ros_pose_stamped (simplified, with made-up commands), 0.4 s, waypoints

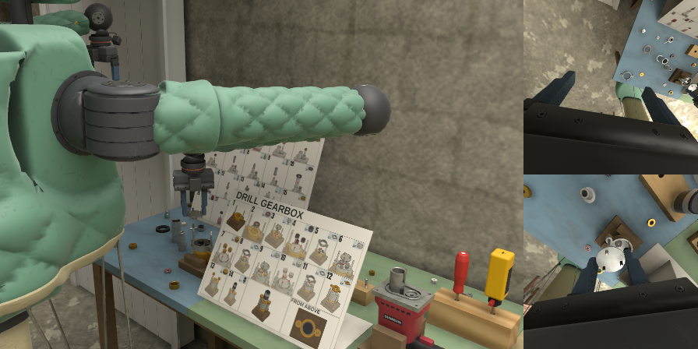R 526 8 172, 0 1 -100, 74 -67 0, 44. L 625 476 479, 0 0 -100, -3 -100 0, 110. Base. Camera -545 -954 762, 78 53 -32, 57 -82 1
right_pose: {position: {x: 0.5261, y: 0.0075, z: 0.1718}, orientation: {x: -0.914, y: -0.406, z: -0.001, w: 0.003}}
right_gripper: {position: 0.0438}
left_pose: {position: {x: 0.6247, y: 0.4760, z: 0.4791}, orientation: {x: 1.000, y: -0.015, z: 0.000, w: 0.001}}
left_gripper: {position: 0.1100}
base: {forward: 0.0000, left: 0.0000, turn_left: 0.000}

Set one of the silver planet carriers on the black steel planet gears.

right_pose: {position: {x: 0.5221, y: -0.0219, z: 0.1198}, orientation: {x: -0.919, y: -0.395, z: -0.001, w: 0.002}}
right_gripper: {position: 0.0342}
left_pose: {position: {x: 0.6253, y: 0.4769, z: 0.4793}, orientation: {x: 1.000, y: -0.015, z: -0.001, w: 0.001}}
base: {forward: 0.0003, left: -0.0003, turn_left: 0.000}
